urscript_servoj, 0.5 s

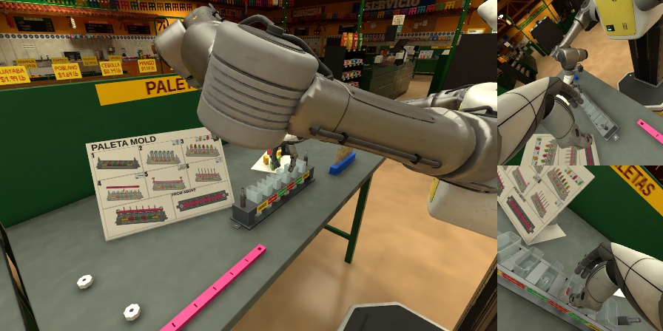R joints 73 28 -73 120 40 -101 99, 573 52 922, 0 1 -100, 100 0 0, 41, tips 14 20 134, 25 77 135, 7 77 136, -11 45 64. L joints 94 81 -73 94 142 -86 -65, 569 317 1122, 0 0 -100, 22 97 0, 64, tips 12 -10 134, 26 -91 135, 7 -91 135, -11 -44 71. Torso joints 661. Base. Camera 122 742 1328, 60 -67 -44, -75 -67 -1
servoj([1.2680, 0.4878, -1.2663, 2.0866, 0.7056, -1.7568, 1.7272]) # right
rq_move(155) # right
set_thumb([0.014, 0.020, 0.134]) # right
set_index([0.025, 0.077, 0.135]) # right
set_middle([0.007, 0.077, 0.136]) # right
set_ring([-0.011, 0.045, 0.064]) # right
servoj([1.6398, 1.4112, -1.2655, 1.6472, 2.4783, -1.4980, -1.1359]) # left
rq_move(97) # left
set_thumb([0.012, -0.010, 0.134]) # left
set_index([0.026, -0.091, 0.135]) # left
set_middle([0.007, -0.091, 0.135]) # left
set_ring([-0.011, -0.044, 0.071]) # left
set_torso([0.661])
set_base([0.000, 0.000, 0.0000])

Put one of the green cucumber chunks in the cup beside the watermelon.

servoj([1.2642, 0.5728, -1.2265, 2.0853, 0.7329, -1.6870, 1.6239]) # right
rq_move(137) # right
set_thumb([0.013, 0.018, 0.134]) # right
set_index([0.025, 0.082, 0.135]) # right
set_middle([0.007, 0.082, 0.136]) # right
set_ring([-0.011, 0.043, 0.071]) # right
servoj([1.6404, 1.4100, -1.2656, 1.6473, 2.4778, -1.4977, -1.1345]) # left
rq_move(95) # left
set_thumb([0.012, -0.011, 0.134]) # left
set_index([0.026, -0.090, 0.135]) # left
set_ring([-0.011, -0.044, 0.070]) # left
